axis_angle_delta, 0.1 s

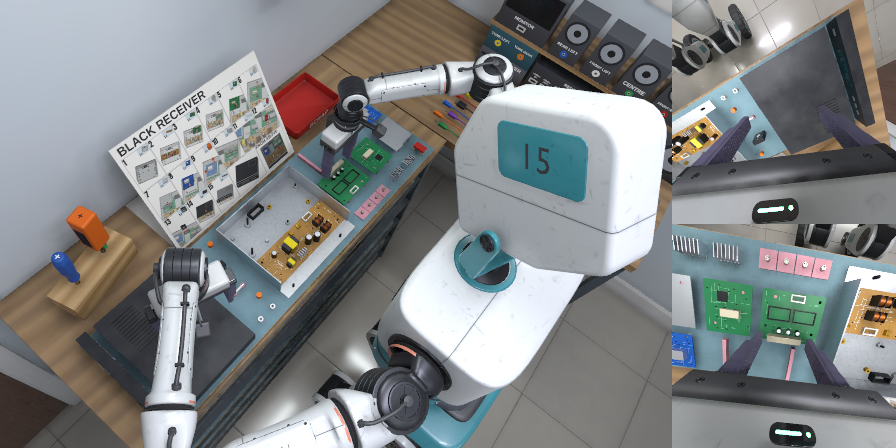R 501 -217 64, 0 0 -100, -5 100 0, 80. L 429 312 144, 8 -2 -100, 30 95 0, 128. Base. Camera 108 455 1109, 23 -44 -87, -75 -65 14

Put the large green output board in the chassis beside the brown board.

right position: 0.0 0.0 -1.4; rotation: 0.10 -0.97 -0.20 0.2
base: 0.0 0.0 0.0
